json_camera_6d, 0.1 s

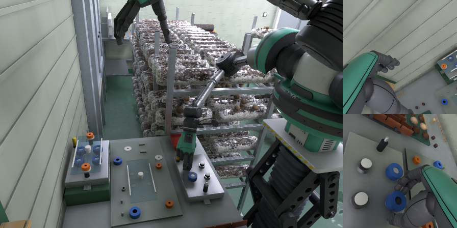R 72 213 991, -7 87 49, -20 47 -86, 41, tips 16 18 125, 24 74 125, 6 74 125, -10 41 58, -22 41 51. L -65 -183 558, -6 87 48, 97 -5 22, 96, tips 15 12 123, 21 -106 124, 4 -106 125, -13 -107 122, -28 -104 102. Base. Camera 720, 6 -87 -48
{"right": {"position": [0.072, 0.213, 0.991], "rotation": [0.977, 0.159, -0.143, -0.201, 0.465, -0.862], "gripper": 0.041, "thumb": [0.016, 0.018, 0.125], "index": [0.024, 0.074, 0.125], "middle": [0.006, 0.074, 0.125], "ring": [-0.010, 0.041, 0.058], "little": [-0.022, 0.041, 0.051]}, "left": {"position": [-0.065, -0.183, 0.558], "rotation": [-0.220, -0.484, 0.847, 0.974, -0.054, 0.222], "gripper": 0.096, "thumb": [0.015, 0.012, 0.123], "index": [0.021, -0.106, 0.124], "middle": [0.004, -0.106, 0.125], "ring": [-0.013, -0.107, 0.122], "little": [-0.028, -0.104, 0.102]}, "base": [0.000, 0.000, 0.000]}

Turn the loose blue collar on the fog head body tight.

{"right": {"position": [0.073, 0.215, 0.989], "rotation": [0.978, -0.045, 0.205, 0.201, 0.481, -0.853], "gripper": 0.042, "thumb": [0.016, 0.018, 0.124], "index": [0.024, 0.075, 0.125], "middle": [0.006, 0.074, 0.125], "ring": [-0.010, 0.040, 0.062], "little": [-0.021, 0.039, 0.057]}, "left": {"position": [-0.065, -0.183, 0.559], "rotation": [-0.220, -0.484, 0.847, 0.974, -0.055, 0.221], "gripper": 0.096, "thumb": [0.015, 0.012, 0.123], "index": [0.021, -0.106, 0.124], "middle": [0.004, -0.106, 0.125], "ring": [-0.013, -0.107, 0.122], "little": [-0.028, -0.104, 0.102]}, "base": [0.000, 0.000, 0.000]}
